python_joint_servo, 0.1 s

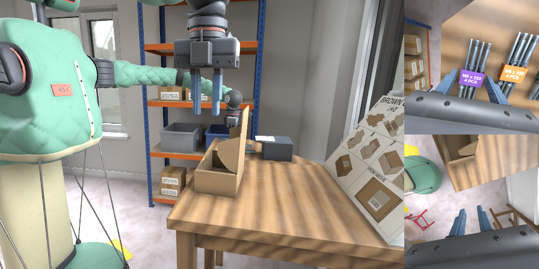R joints 104 54 -93 112 101 -94 -29, 707 -256 1058, 0 1 -100, 100 -4 0, 26. L joints 90 71 -103 112 85 -78 42, 683 445 814, 1 0 -100, -1 -100 0, 65. Torso joints 589. Base. Camera 802 -664 1110, -24 94 -24, 97 25 1
right.servo_j([1.822, 0.950, -1.622, 1.961, 1.763, -1.649, -0.514])
right.gripper.move(0.026)
left.servo_j([1.574, 1.233, -1.789, 1.953, 1.478, -1.360, 0.725])
left.gripper.move(0.065)
torso.move(0.589)
base.move(0.000, 0.000, 0.000)

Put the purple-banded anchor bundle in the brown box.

left.servo_j([1.572, 1.232, -1.789, 1.951, 1.479, -1.360, 0.733])
left.gripper.move(0.024)
